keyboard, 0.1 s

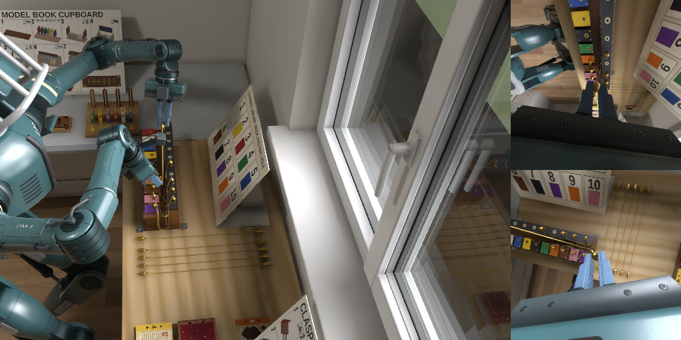R -171 1100 1078, 39 88 26, 55 0 -83, 10. L -177 1101 1318, -4 92 -40, 99 -1 -13, 10. Base. Camera 1349, 6 69 72, 100 -8 0

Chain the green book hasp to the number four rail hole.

R> x10 L> x10 B -2 9 0.0
